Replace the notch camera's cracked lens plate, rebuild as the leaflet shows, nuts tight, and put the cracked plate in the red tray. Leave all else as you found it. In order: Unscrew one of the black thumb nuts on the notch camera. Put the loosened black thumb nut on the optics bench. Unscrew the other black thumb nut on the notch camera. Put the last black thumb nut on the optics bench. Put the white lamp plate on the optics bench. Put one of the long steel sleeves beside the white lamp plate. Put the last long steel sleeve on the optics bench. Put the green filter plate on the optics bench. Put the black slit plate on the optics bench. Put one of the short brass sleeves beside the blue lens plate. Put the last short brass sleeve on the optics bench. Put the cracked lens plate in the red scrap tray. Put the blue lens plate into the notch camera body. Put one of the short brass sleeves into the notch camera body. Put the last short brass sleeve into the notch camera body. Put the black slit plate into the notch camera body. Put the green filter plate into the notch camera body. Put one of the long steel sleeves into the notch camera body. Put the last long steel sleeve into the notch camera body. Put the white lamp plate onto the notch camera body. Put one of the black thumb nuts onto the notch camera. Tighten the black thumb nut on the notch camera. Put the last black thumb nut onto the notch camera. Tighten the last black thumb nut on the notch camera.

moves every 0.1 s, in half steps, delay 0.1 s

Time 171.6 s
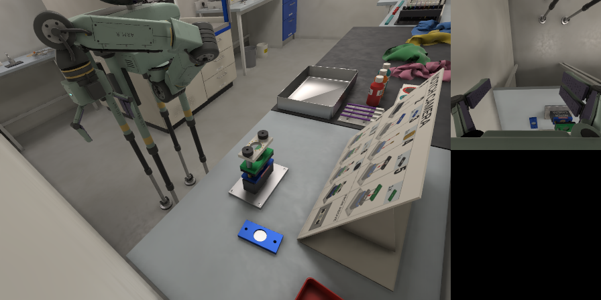C539 R404575378500600500563500577120e469546432

hold
R500494500
R500480500e500482500
R500466500e500464500
R500458500e502456501
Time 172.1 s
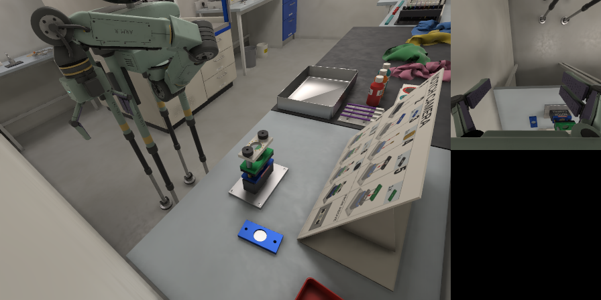C539 R404571378500600500563500577120e469542432

R500466500e502464501
R500480500e503478499
hold
hold
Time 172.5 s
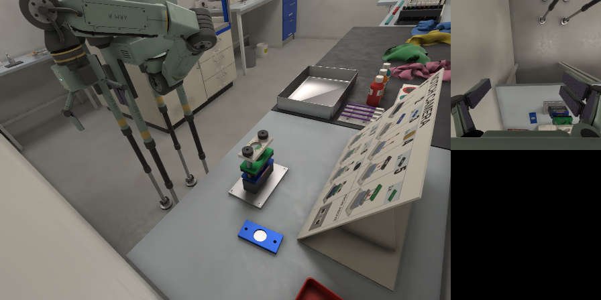C539 R404566378500600500563500577120e469537432

hold
hold
hold
B503498501
B510493504
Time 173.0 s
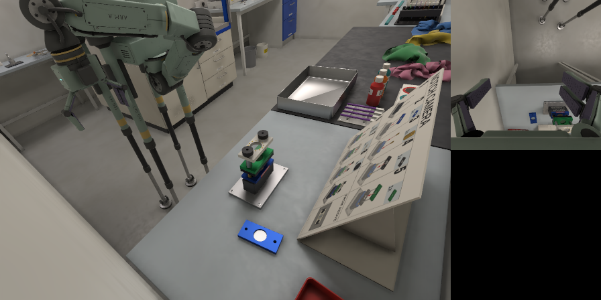C539 R404566378500600500563500577120e469537432

B520487508
B530481513
B539475516
B546471519
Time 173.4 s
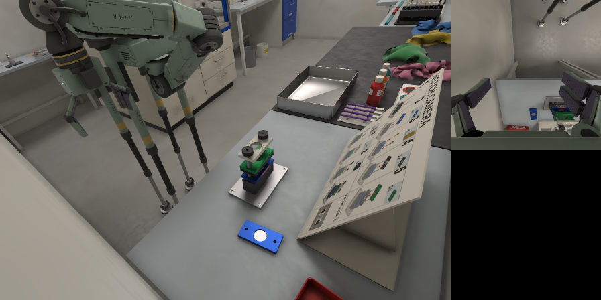C539 R412566368500600500561500579120e474537426

B552467521
B555465523
B555465523
B555465523
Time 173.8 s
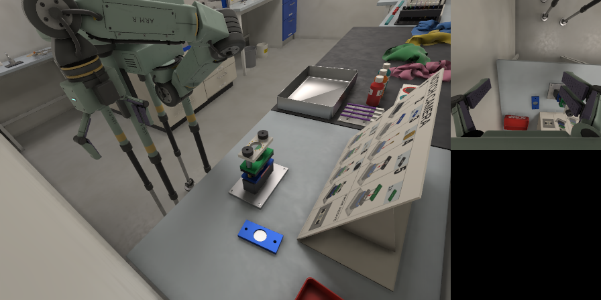C539 R430566346500600500556500583120e488537408

B551468521
B547471519
B542474517
B532479514
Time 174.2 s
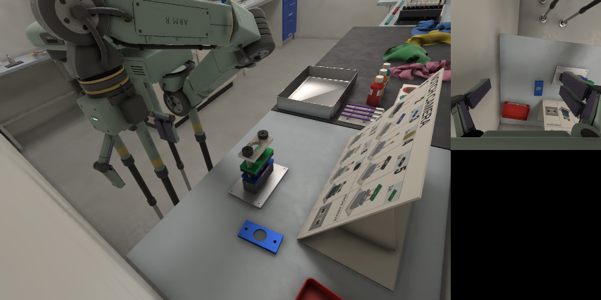C539 R449566326500600500551500586120e504537391

B523484510
B514491506
hold
hold
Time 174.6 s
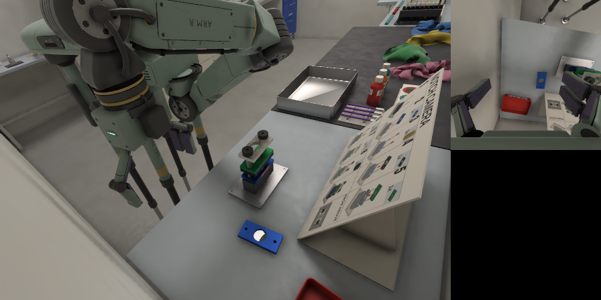C539 R458566317500600500548500587120e512537382

hold
hold
hold
hold
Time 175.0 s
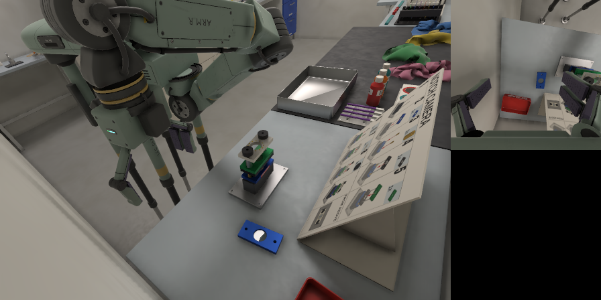C539 R457566318500600500549500587120e512537383

hold
R513494512500510500460
R527490528500522500460
R546500547500538500460
R561516562500552500460
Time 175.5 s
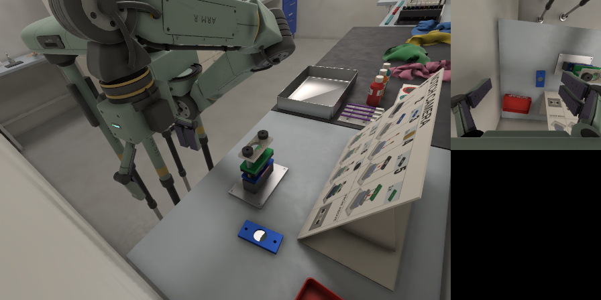C539 R460565321500600500555500584116e514538385

R573526575500564500460
R579528582502568501460e561544583
R584530586503572499460e551524612
R582530585501572498460e538514624
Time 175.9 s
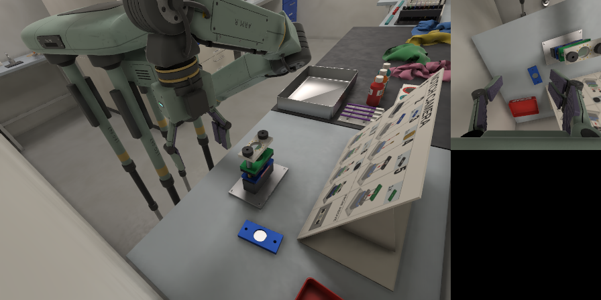C539 R475570336499600499585501552082e527549398

R579530582503568499466e528512626
R572530573503562499500e518512615
R552530554503546499500e513522579
R531530534502528501500e511532541
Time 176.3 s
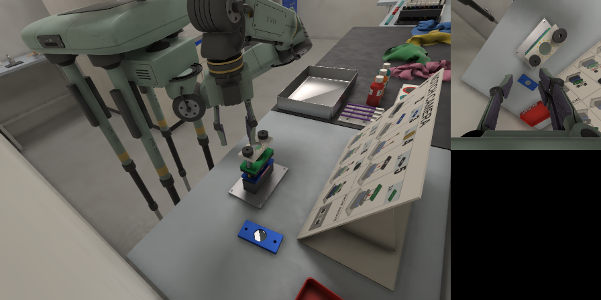C539 R491576353500600499600500505045e534552424

R515520515502514501500
hold
R500500500501500498500
R498500499
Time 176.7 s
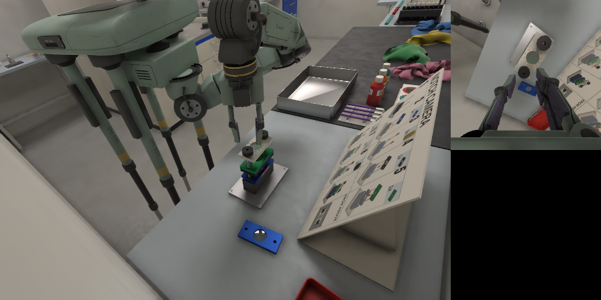C539 R495580358499600500600501491039e535557430

hold
hold
R496504498500506500500e499496502
R492510499500512500500e498492506
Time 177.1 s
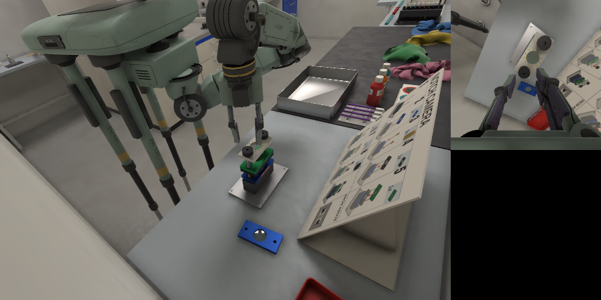C539 R495580358500600500600500492039e535557430

R494526500500510500500e496492516
R498540499e499502517
R502546501
R500540500
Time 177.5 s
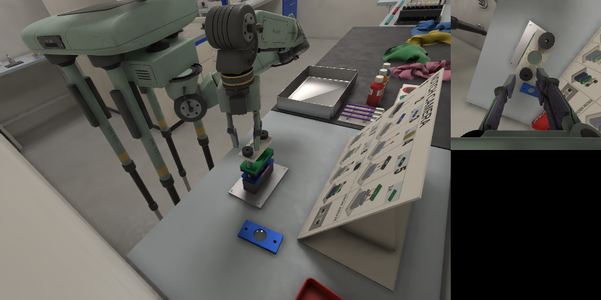C539 R494586358500600500599500486039e535556432

R500522500
R500506500
R500500500
R500500500500500500478
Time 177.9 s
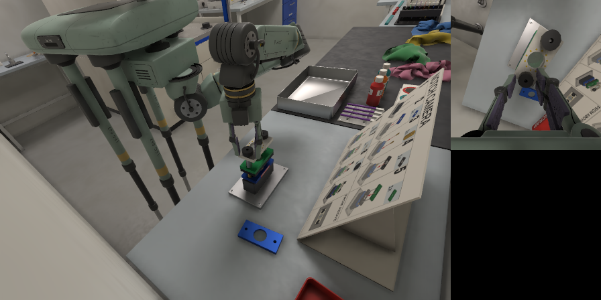C539 R494591358500600500599500486039e536559433

hold
hold
hold
hold
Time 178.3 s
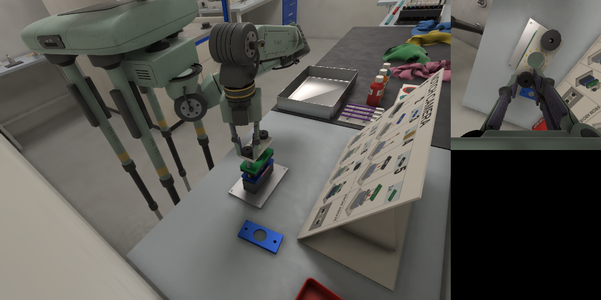C539 R494591358500600500599500486028e536559432

hold
hold
hold
hold
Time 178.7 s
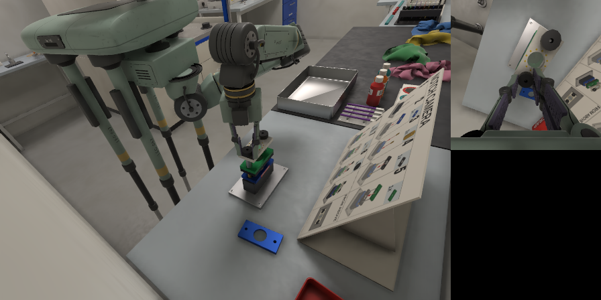C539 R494591358500600500599500486027e536559432

hold
R500500500500450500500
R500500500500400500500e473440534
R500500500500378500500
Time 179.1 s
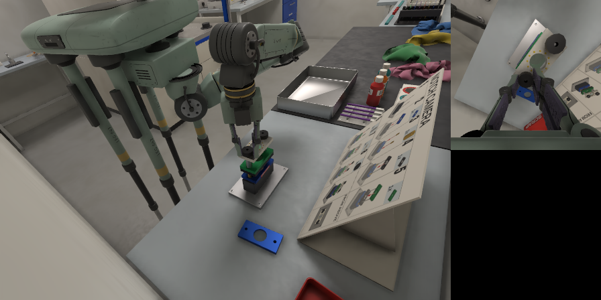C539 R494591358500600500600500509027e535557434

R500500500500378500500e476456522
R500500500500376500500e491486505
R498500499500380500500e501502498
R498500499500380500500e502502496
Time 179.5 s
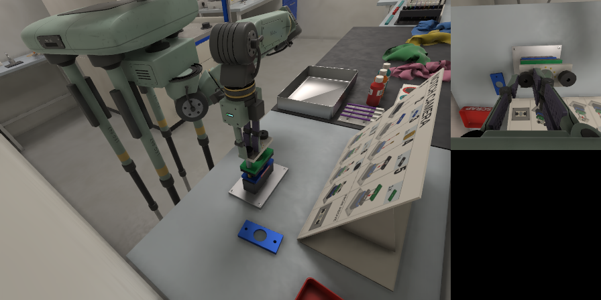C539 R494591358500600500555500584027e530547439

R498500499500378500500e497492503
R498500499500378500500e494490504
R498500499500376500500e501502498
R500500500500380500500e503504499
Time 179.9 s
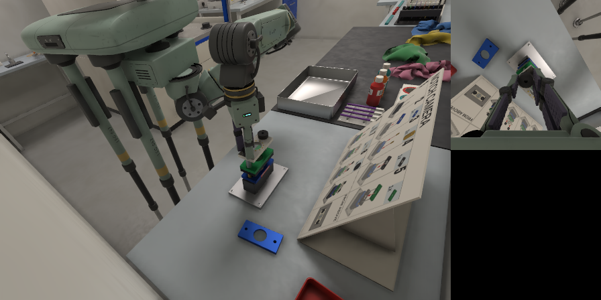C539 R494591358500600500468500595026e530546439

R501500498498380499500e499498502
R501500498498378499500e499500502
R501500498498378499500e505508498
R501500498498378499500e500500500
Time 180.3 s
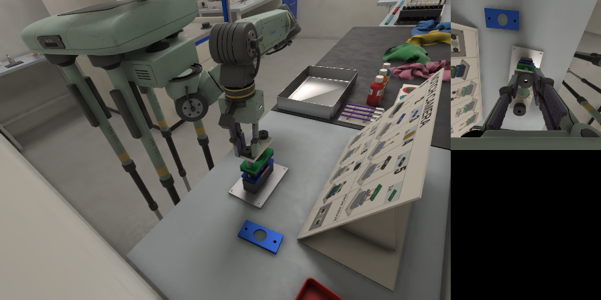C539 R494591358500600500406500535026e530546439

R501500498498378499500e503504499
R501500498500380500500e497496503
R501500498500378500500e500500500
R500500500500376500500e499498502
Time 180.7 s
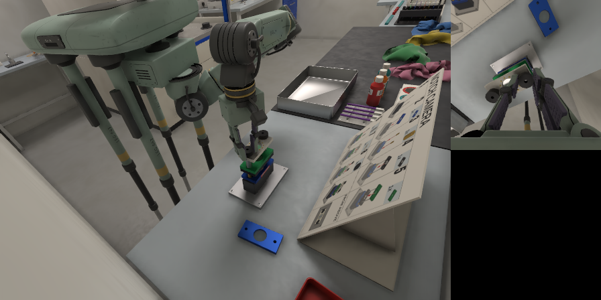C539 R494591358500600500420500439026e530547439

R500500500500378500500e500500500
R498500499501378498500e501500498
R499500497501378498500e499498497
R501500498500378500500e497494501
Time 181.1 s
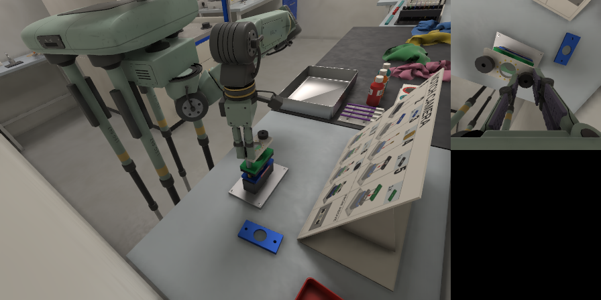C539 R494591358500600500486500401026e530547439

R501500498500388500500e494490504
R500500500500426500500
hold
hold
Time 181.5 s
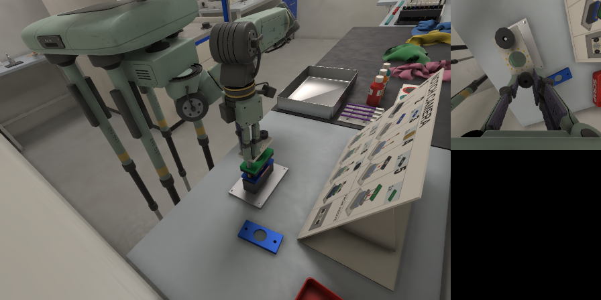C539 R494591358500600500550500413026e529545440

hold
R499500497500500500510
R499500497500500500508
hold
hold
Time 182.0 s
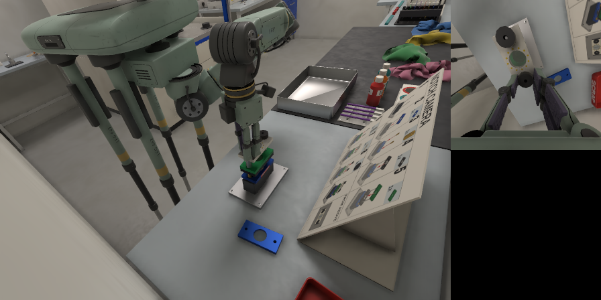C539 R494591357500600500550500413032e528544440

R501500503500526500500e512520492
R501498503500572500500
R500500500500606500500e536566465
R501500498500620500500e525552469
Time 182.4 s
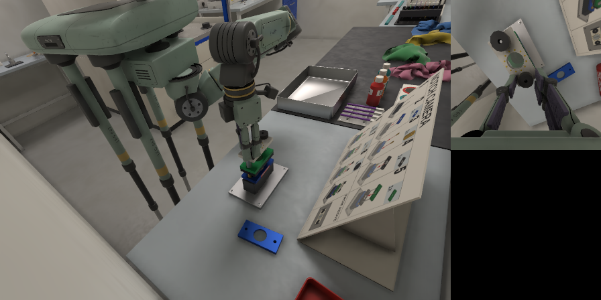C539 R494591358500600500529500404034e531549438

R500500500500620500500e514530482
R500500500501618498500e506510492
R500500500500616500500e501500498
R500500500500618500500e497494503
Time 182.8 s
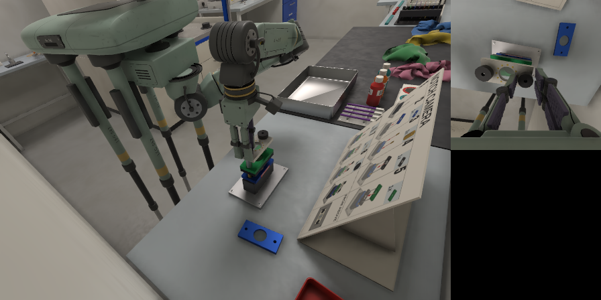C539 R494590358500600500445500417034e535557433

R500500500500620500500e499500502
R499500502500618500500e501502498
R500500500500618500500e500500500
R500500500500620500500e499498502
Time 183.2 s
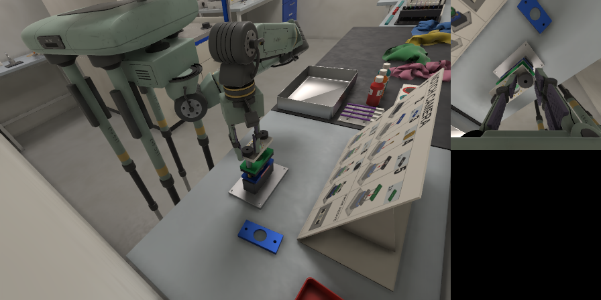C539 R494591358500600500401500489034e535557434

R500500500500620500500e499498502
R500500500500618500500e500500500
R500500500500620500500e500500500
R500500500500620500500e500500500
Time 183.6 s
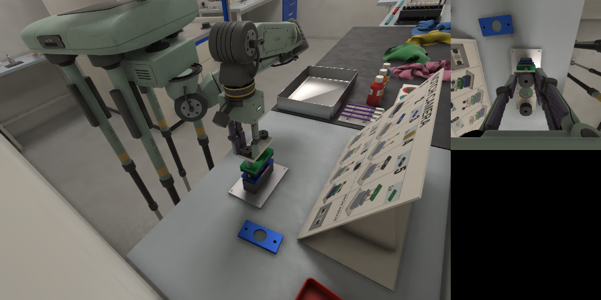C539 R494590358500600500427500569034e535556434

R500500500500618500500e499498502
R500500500500622500500e501502498
R500500500500620500500e501502498
R500500500500618500500e499498502
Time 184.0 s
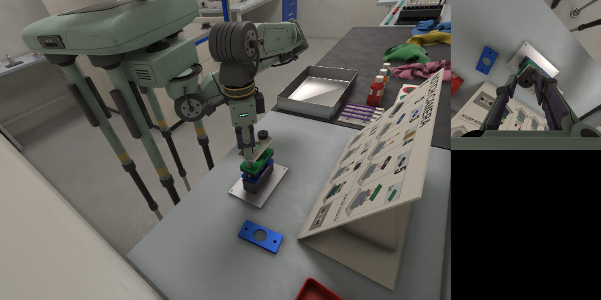C539 R494591358500600500507500600034e535556434

R500500500500618500500e497494503
R500500500500620500500e497496501
R500500500500620500500e502504496
R500500500500620500500e502504494
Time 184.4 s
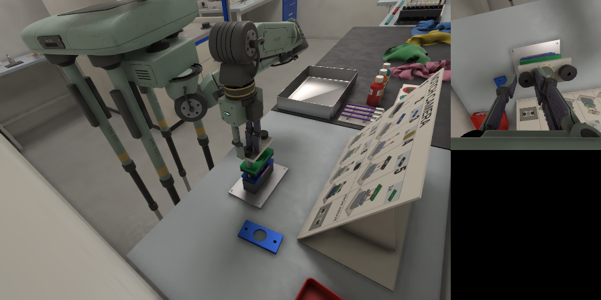C539 R494591358500600500581500559034e535556434

R500500500500596500488e503508493
R500500500500544500500
R500500500500512500500
hold
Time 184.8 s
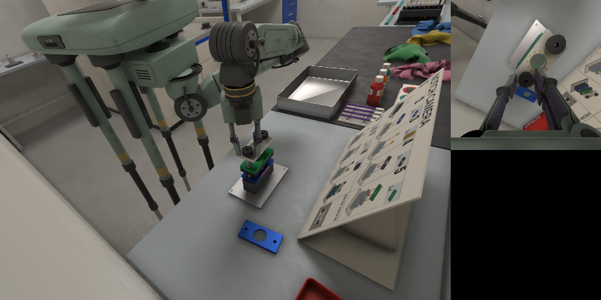C539 R494591358500600500600500499034e535558433

hold
hold
hold
hold
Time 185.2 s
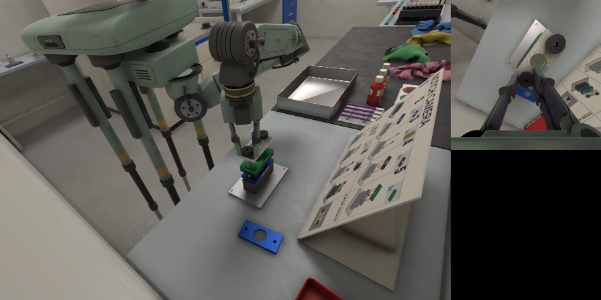C539 R494591358500600500600500498027e535558433

hold
R500500500500500500494
R500500500500474500500
R500498500500426500500
